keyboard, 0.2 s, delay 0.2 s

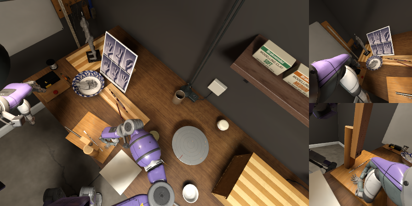R -122 858 124, -11 93 -35, -96 -1 28, 2, tips 18 33 107, 18 58 108, 6 43 71, -10 40 63. L -327 537 199, 0 100 0, 4 0 -100, 96, tips 15 12 123, 21 -106 124, 4 -106 125, -13 -107 122. Camera 870, 13 91 39, 99 -14 0

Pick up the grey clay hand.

R> a12 w17 i2 q7 x2
